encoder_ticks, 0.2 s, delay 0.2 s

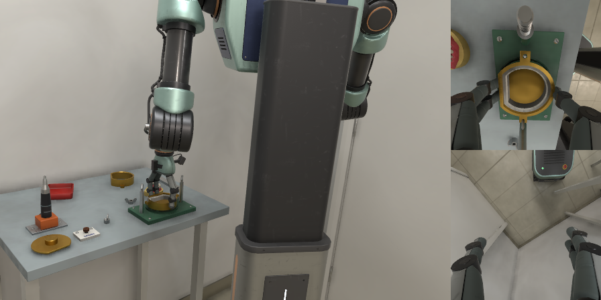R joints 27 13 88 13 -115 -90, 538 -320 1103, 0 0 -100, 0 100 0, 126, tips 0 -75 146, 12 74 147, -12 74 147. L joints -24 4 108 4 -84 33, 281 256 895, 0 0 -100, -85 -53 0, 78, tips 0 50 146, 12 -46 147, -12 -46 147. Torso joints 945. Base. Camera -886 323 1380, 94 -21 -26, -20 -98 8
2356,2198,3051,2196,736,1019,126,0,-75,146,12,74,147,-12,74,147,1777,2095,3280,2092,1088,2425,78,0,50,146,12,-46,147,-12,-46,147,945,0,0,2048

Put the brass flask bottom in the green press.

2355,2198,3051,2196,737,1019,126,0,-75,146,12,74,147,-12,74,147,1779,2094,3264,2091,1103,2423,64,0,15,139,12,-16,142,-12,-17,142,945,0,0,2048
